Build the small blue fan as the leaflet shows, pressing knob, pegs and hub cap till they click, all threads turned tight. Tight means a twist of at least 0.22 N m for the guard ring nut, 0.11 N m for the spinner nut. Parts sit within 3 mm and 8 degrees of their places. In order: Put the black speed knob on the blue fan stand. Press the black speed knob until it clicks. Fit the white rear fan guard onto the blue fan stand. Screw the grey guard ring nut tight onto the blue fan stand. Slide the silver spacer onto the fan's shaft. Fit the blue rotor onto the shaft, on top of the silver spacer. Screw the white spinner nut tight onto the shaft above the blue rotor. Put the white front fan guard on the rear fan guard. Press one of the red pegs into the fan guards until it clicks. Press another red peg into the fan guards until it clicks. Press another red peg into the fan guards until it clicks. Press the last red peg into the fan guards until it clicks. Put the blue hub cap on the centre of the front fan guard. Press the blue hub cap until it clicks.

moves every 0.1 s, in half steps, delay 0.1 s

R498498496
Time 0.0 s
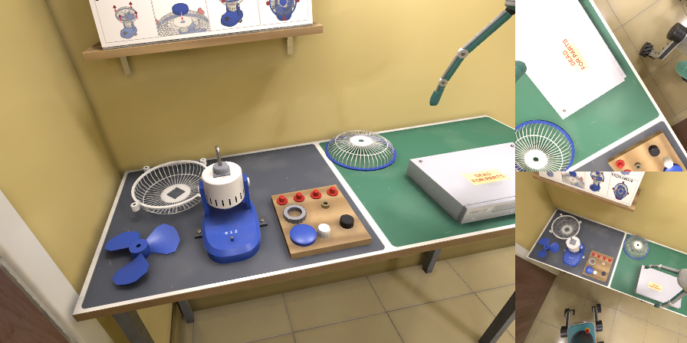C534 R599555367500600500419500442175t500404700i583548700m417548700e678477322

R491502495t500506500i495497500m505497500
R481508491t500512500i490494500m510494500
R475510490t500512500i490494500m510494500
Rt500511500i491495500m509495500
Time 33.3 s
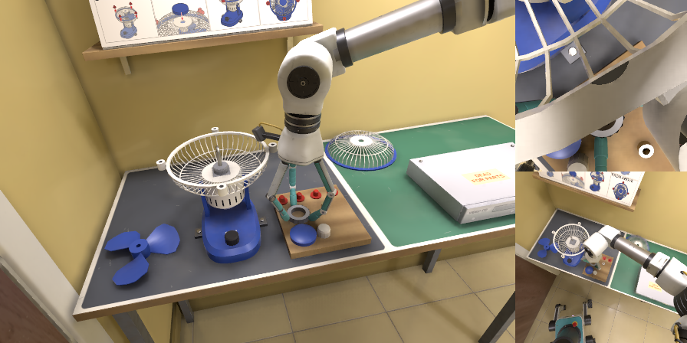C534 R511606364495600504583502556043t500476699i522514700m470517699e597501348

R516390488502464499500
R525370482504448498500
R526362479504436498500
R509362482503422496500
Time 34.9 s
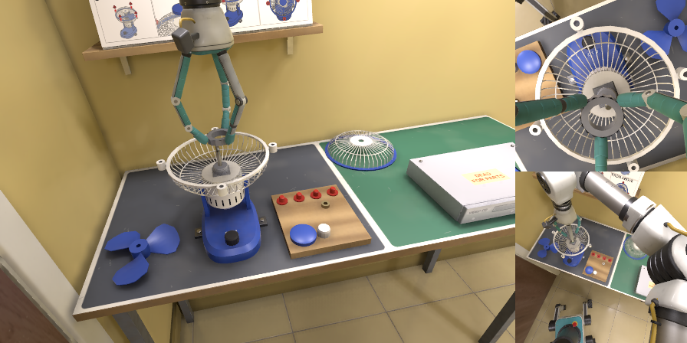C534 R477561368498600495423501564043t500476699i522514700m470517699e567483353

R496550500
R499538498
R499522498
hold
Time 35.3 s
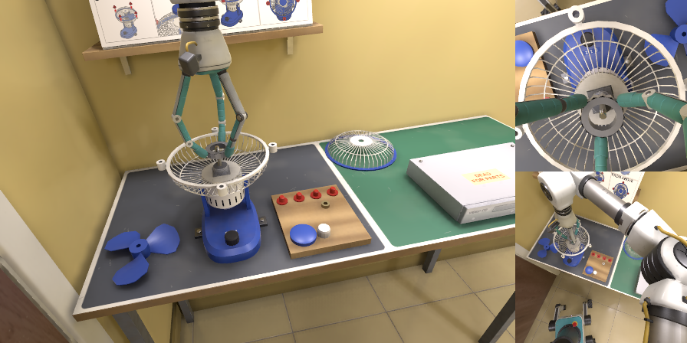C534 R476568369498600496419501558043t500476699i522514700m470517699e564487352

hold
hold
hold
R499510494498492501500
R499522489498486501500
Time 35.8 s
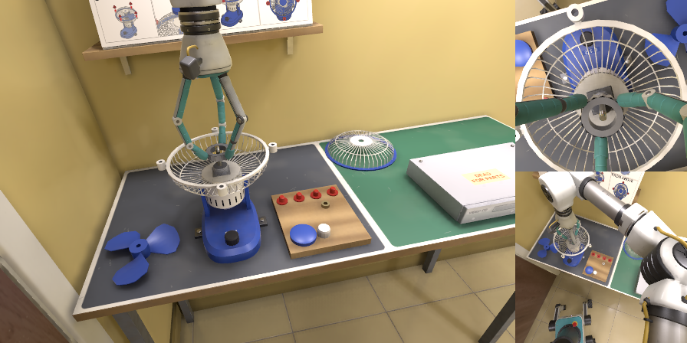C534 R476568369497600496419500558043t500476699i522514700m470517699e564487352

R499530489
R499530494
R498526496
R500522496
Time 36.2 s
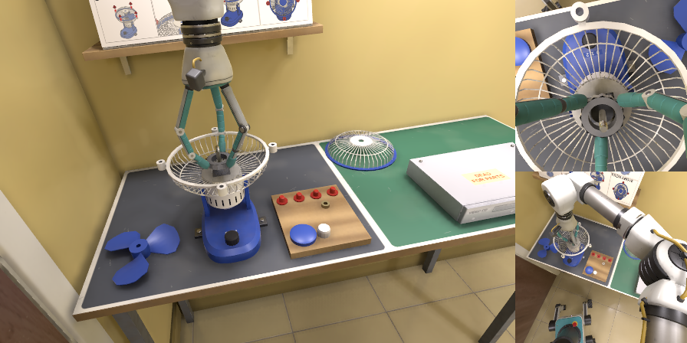C534 R476573368497600495415501553043t500476699i522514700m470517699e564490352

R500514496
hold
hold
R498504496499548498500t500512497i482489494m518490496
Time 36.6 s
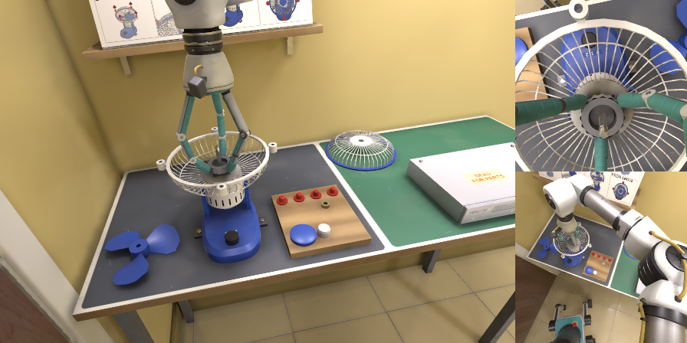C534 R476575368497600495415500553043t500477699i522514699m470517699e564491352

R496504497499598498500t500515496i478487492m521488495
R494504496500640500500m522487495
R495504498500656500500e512500501
R493504499500662500500
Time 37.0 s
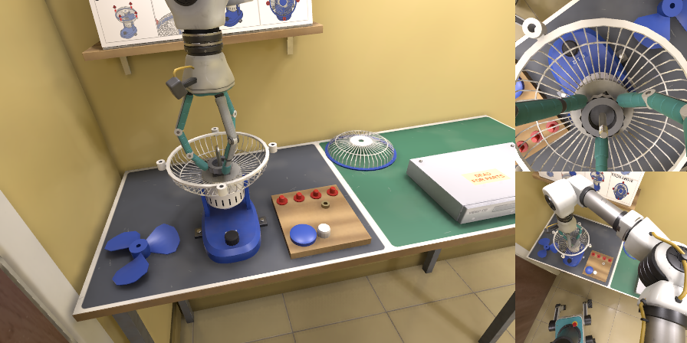C534 R475575368496600497451501587043t500477699i522513699m471517699e564491352

R494504501500662500500
R495504503500664500500
R497504504500664500500
R499504503500664500500
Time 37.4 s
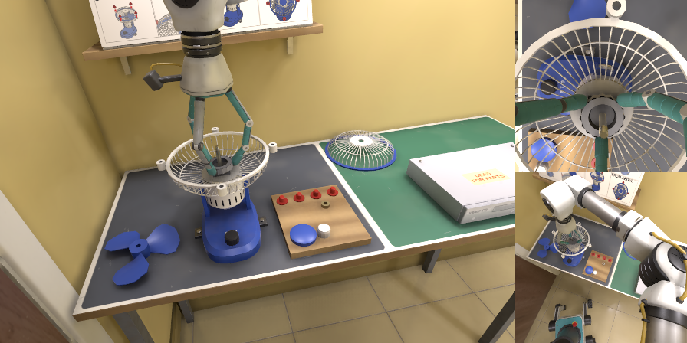C534 R474575369495600501536501593043t500476699i522513699m471517699e565491352

R500504504500664500500
R502504504500664500500i477488492m521486494
R504504503502664499500
R505504502502664499500
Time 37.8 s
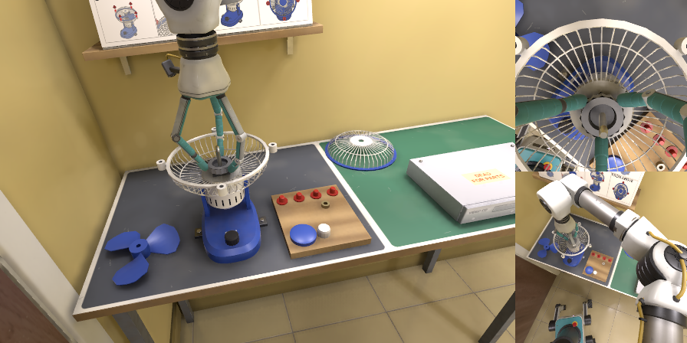C534 R474575370498600505595501531043t500476699i522513699m471517699e563491352

R505504502502664499500
R507504501500664500500
R506502499500664500500
R507502497499664498500
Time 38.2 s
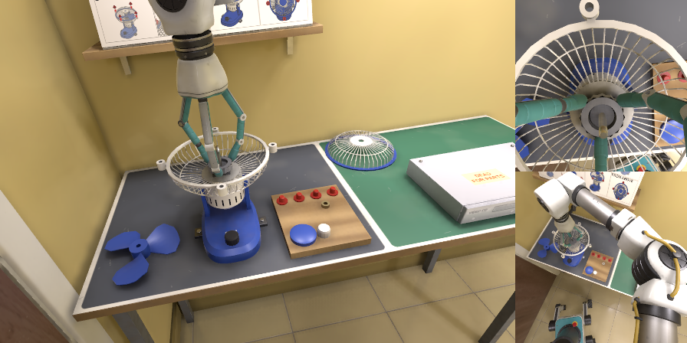C534 R475576371502600505584501446043t500476699i522513699m471517699e561492351

R507502497499664498500e488508497
R508502494499664498500
R507502492501664497500
R506502490501664497500
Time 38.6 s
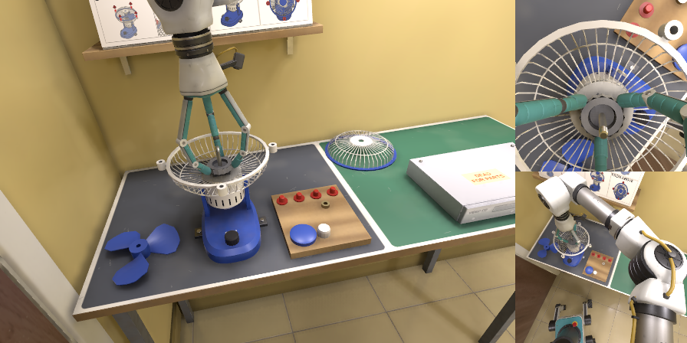C534 R476576370505600501511500401043t500476699i522513699m471516699e559493351

R505502491499664498500
R502502490500664500500
R502500490500664500500
R499500489499664498500
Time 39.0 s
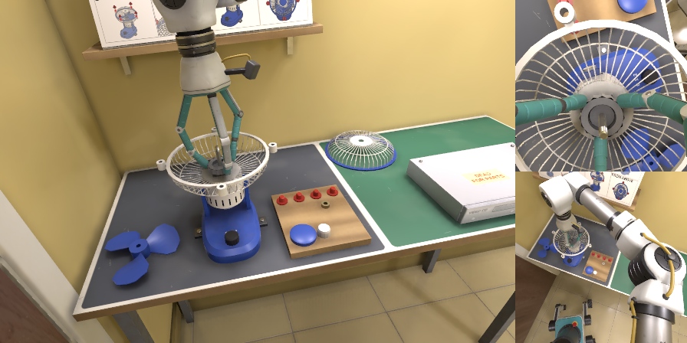C534 R477576369504600496430500429043t500476699i522514699m470516699e560495350

R499500489499656498500t500512497i484490495m516491496
R498500492499612498500t500504499i494497499m506497499
R499500494500556500500t500499500i501500500m499500500
R500500496499476503500i501501500m499500500
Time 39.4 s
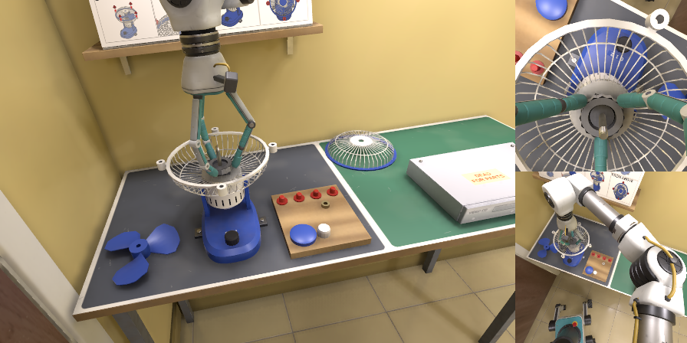C534 R476576368501600494400501496044t500476699i522514700m470517699e562497350

R498500496501412506500t500498500i501501500m499500500
R499500498502368508500t500498500i502501500m499501500
R499498498502348508500t500493500i506503500m497503500
R499496498502342508500t500492500
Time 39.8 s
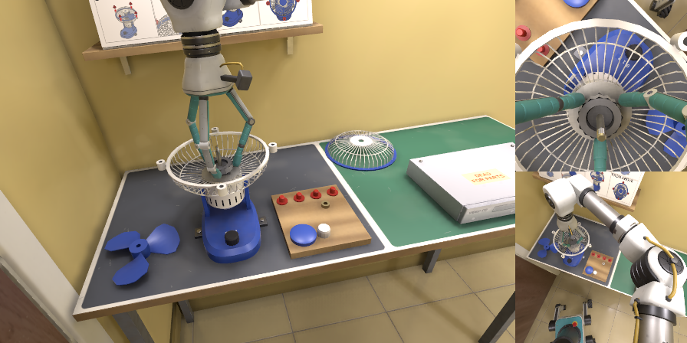C534 R476576368500600494411498454050t500472699i524515700m467518699e563497350

R496496497501338506500t500493500m499501500
R496498497501338506500t500498501m501500501
R498498496501338506500m503499501
R499498498501338506500t500501500m504498500
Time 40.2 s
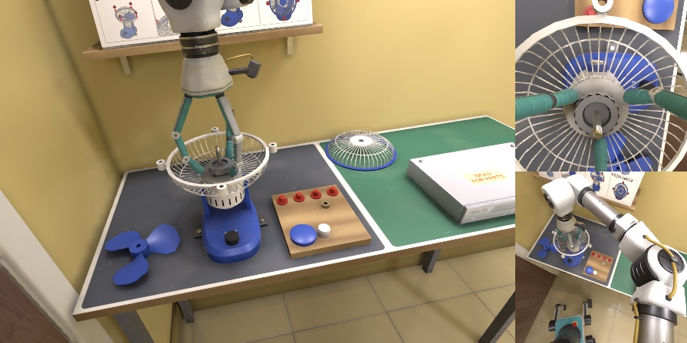C534 R476576368501600495479496402060t500465700i529518700m466520699e562496351

R499496498501338506500m504498500
R499496498501338506500
R499498498501338506500
R499498498501340506500
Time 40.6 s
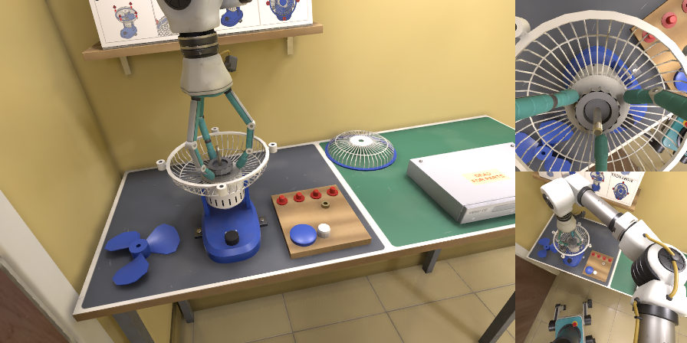C534 R476576368501600496553496416056t500465699i529518700m470518700e562495351

R499498498503340505500
R499498498502338504500
R499498498502338504500
R497498499502338504500
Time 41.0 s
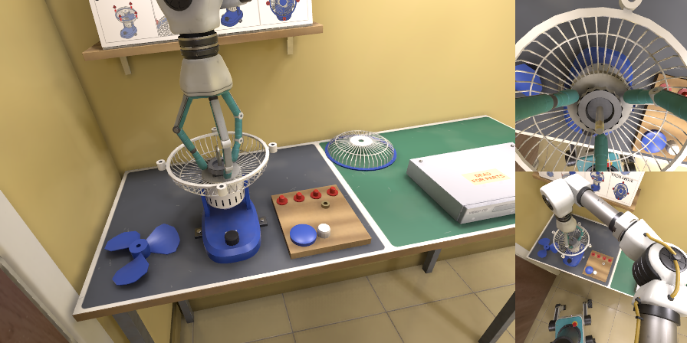C534 R476576369501600498600499499056t500465699i529518700m470517700e562494351

R497498499502338504500t500503500i498498500m502498500
R499496498502338504500t500505500i496497500m504497500
R499496498503346501500t500505500i496497500m504497500
R499498498502388499500t500505500i496497500m505498500
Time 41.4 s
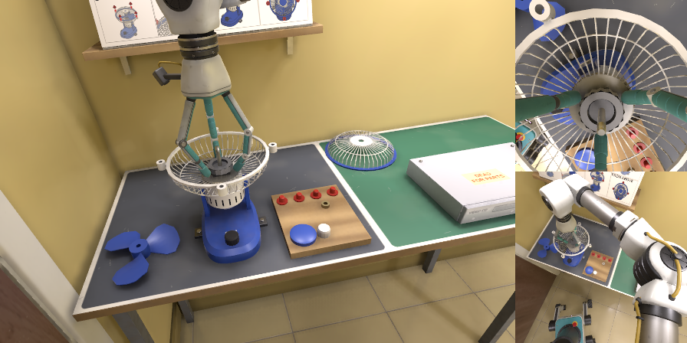C534 R476576369500600499564500577049t500469699i527516700m473515700e562493351

R498498496502436499500t500505500i501500500m505498500
R500498496500474500500t500499500i501500500m501500500
R501498497t500506499i491494498m508496498
Rt500512497i483490495m517491495
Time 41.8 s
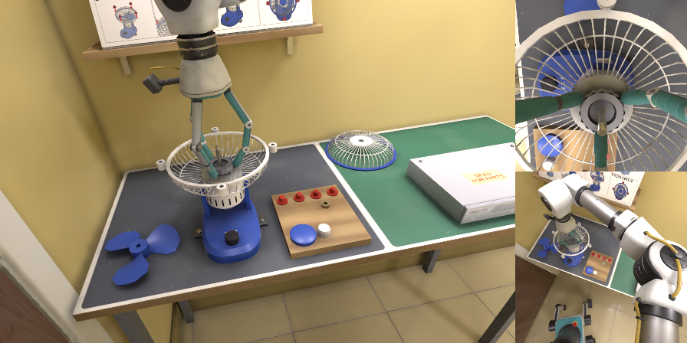C534 R476576369500600500531500595047t500470700i527516700m475514700e562492351

Rt500518495i477487493m522488493
hold
R501498497500526500500e498496501
R501498497500572500500i479487493m521488493
R499498498500618500500
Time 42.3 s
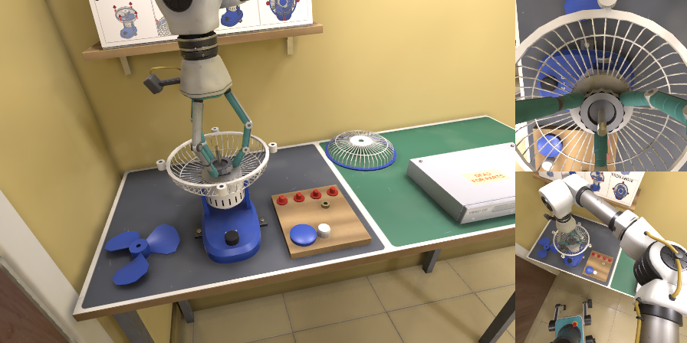C534 R476576369500600500533500594043t500473699i525515699m476514699e562492351

R499498498502646499500
R499498498502656499500
R499498498502660499500
R501498497500660500500
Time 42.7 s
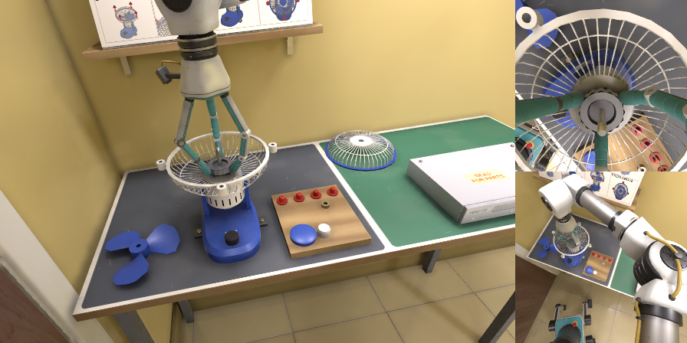C534 R475576369500600500586500551043t500472699i525514699m477514699e562492351

R502498499500662500500
R502498499500662500500
R502498499500662500500i478489493m520487493
R501498497501662497500
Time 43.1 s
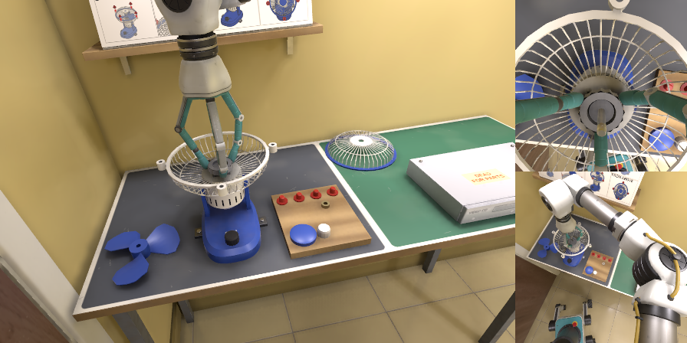C534 R475577369500600500597500477043t500472699i525514699m476513699e562494351

R503498496501662497500
R503498496501662497500
R503498496500662500500
R503498496500662500500
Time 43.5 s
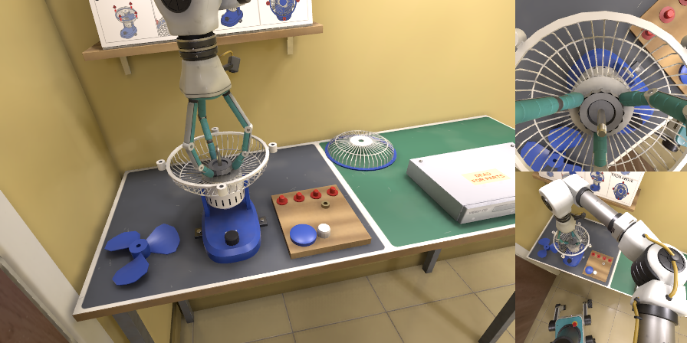C534 R475577369500600499534499406043t500472699i524515699m476513699e562495351

R503498496500662500500
R502498495499662498500
R502498495499660498500e497504499
R500498496499660498500
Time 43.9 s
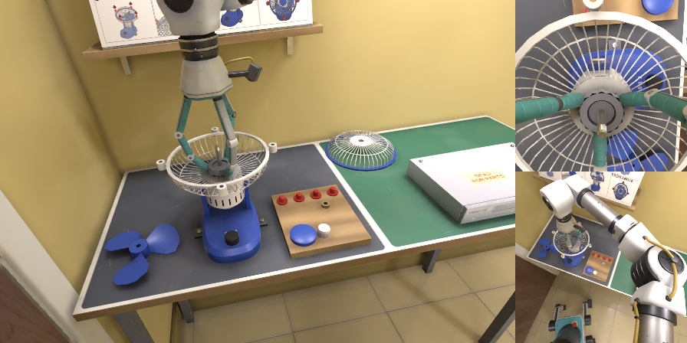C534 R475577369500600499448499414043t500473699i524515699m475513699e563497350

R500498496500662500500
R500498496502634499500t500508498i490493497m511494497
R500496496500586500500t500499500i499500500m499500500
R500496496500514500500i500501500m499500500
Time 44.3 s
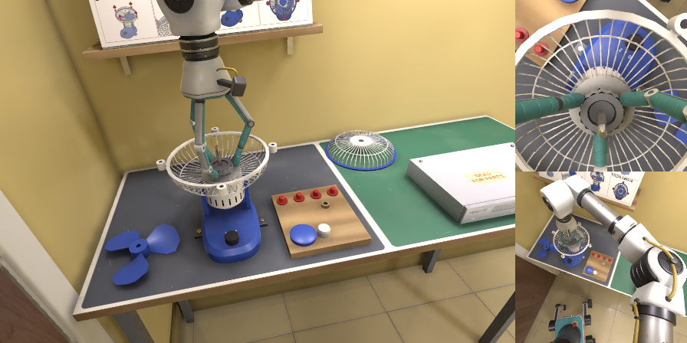C534 R476577369500600500401500483043t500473699i524515699m475513699e563498350

R500496496500440500500t500498500i501501500m498500500
R500498496500386500500t500498500i501501500m499500500
R498498496500354500500t500497500i502501500m499501500
R498498496500344500500t500497500i503501500m498502500
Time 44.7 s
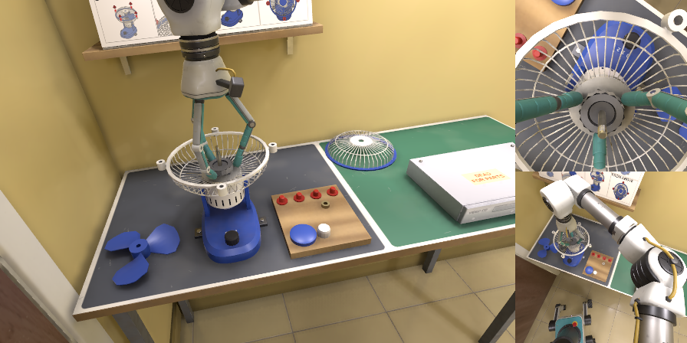C534 R476577369500600500404500471049t500470699i526517700m472514700e563498350

R498496496500340500500
R499498498500340500500
R501498497500338500500t500499500m500501500
R499498498500338500500m500501500
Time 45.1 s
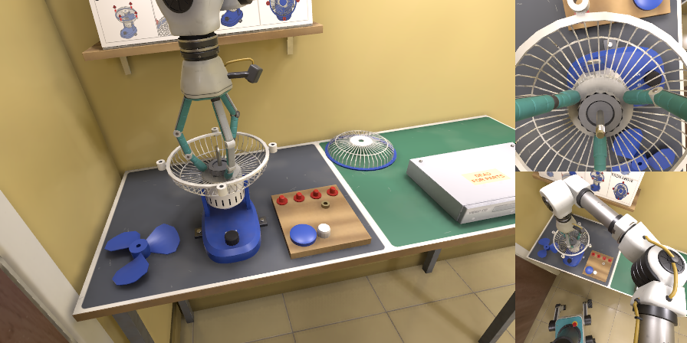C534 R476577369500600499460499408054t500467699i529518700m470516700e562496351

R499496498500338500500i501499500
R499496498500338500500
R500498496500340500500
R500498496500340500500
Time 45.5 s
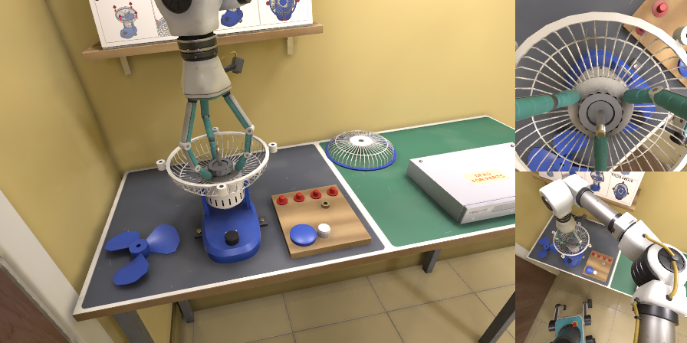C534 R476577369501600499535499406055t500466699i529517700m470517700e562495351

R500498496499340503500
R501496497498338501500
R501496497498338501500
R499496498500338500500
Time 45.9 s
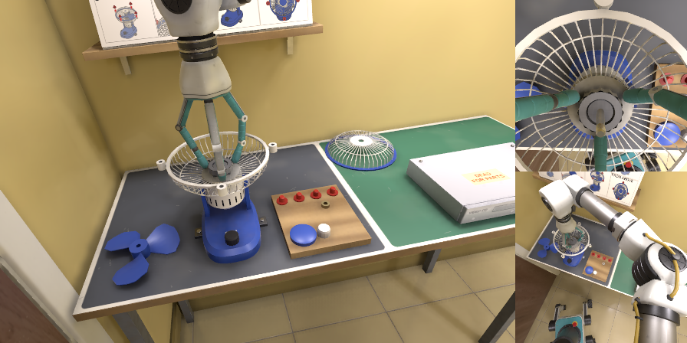C534 R476577369501600499598499478055t500466699i530517700m470517700e562494351

R498498496501338502500
R499498498501338502500
R501498497500338500500
R501498497500340500500
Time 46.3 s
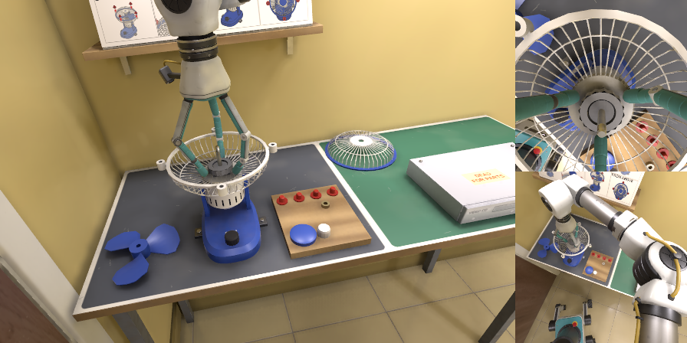C534 R475577369501600500585500553055t500466699i530517700m470517700e562493351

R498498496500340500500
R498498496498340501500
R501496497498338501500
R501496497500338500500t500504501i496498500m505498500
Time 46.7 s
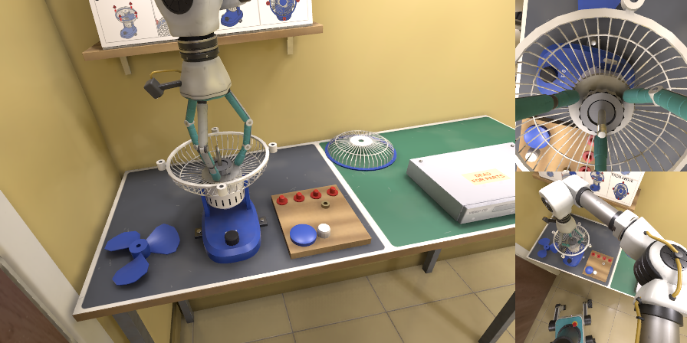C534 R475577369500600500502500600055t500466699i530517700m470517700e562492351

R501496497500338500500
R498498496500364500500t500505500i496498500m505498500
R498498496500412500500t500506500i500499500m505497500
Rt500506500m501500500
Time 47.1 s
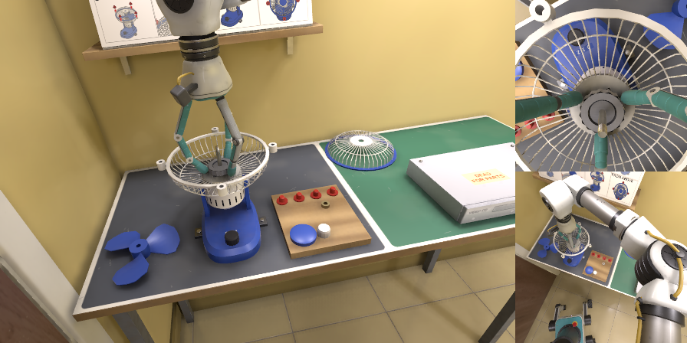C534 R476577369500600500432500573048t500470700i527516700m474515700e562491351

Rt500503499i496497499m505498499
Rt500508497i487493497m514494496
R499498498t500515495i480489494m522489493
Rt500517495i479488493m524488492
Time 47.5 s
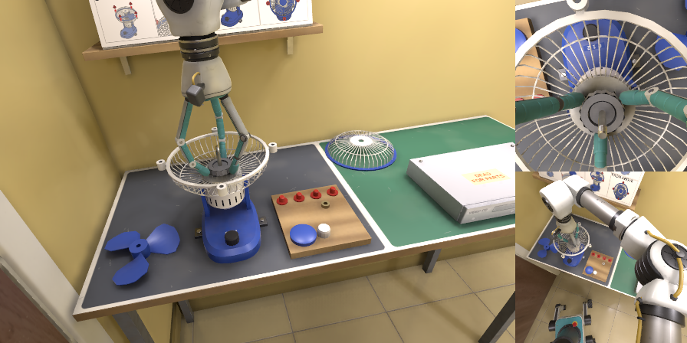C534 R476577369500600500414500552044t500473699i525514699m475514700e562491351

R499496498500508500500
R499496498500548500500
R499496498500596500500
R498496496500634500500i478490494m522487493
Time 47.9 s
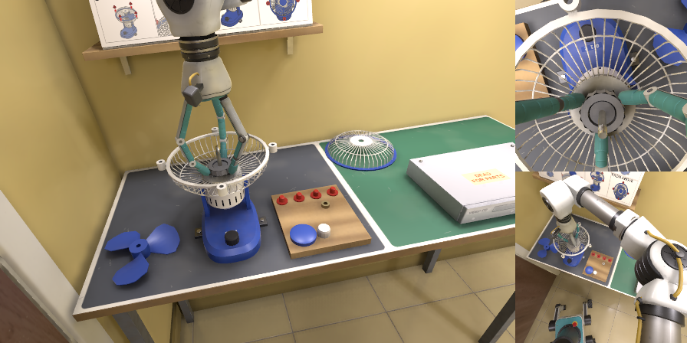C534 R476577369500600500418500557043t500474699i525513699m476514699e562491351

R498496496502652499500e500498500
R499496498502660499500
R499496498502662499500
R499496498500662500500
